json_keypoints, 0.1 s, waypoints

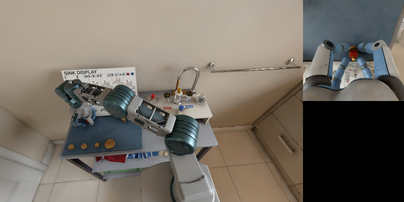R 464 502 42, 0 0 -100, 71 70 0, 40, tips 0 -29 157, 29 0 158, 0 29 158, -30 0 157. Base. Head -5 50. Camera 17 157 722, 64 -6 -77, -9 -100 0
{"arm": {"points": [464.0, 501.6, 161.8, 442.8, 480.8, 41.8, 485.1, 522.7, 41.8], "thumb": [0.0, -29.2, 157.4], "index": [29.4, 0.0, 157.5], "middle": [0.0, 29.4, 157.7], "ring": [-29.6, 0.0, 157.3]}, "base": [0.0, 0.0, 0.000], "head": [-0.088, 0.873]}

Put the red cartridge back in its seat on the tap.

{"arm": {"points": [463.9, 501.5, 162.0, 445.8, 483.8, 42.0, 481.8, 519.5, 42.0], "thumb": [0.0, -24.2, 157.4], "index": [24.4, 0.0, 157.5], "middle": [0.0, 24.4, 157.7], "ring": [-24.7, 0.0, 157.3]}, "base": [0.1, 0.0, 0.000], "head": [-0.083, 0.868]}
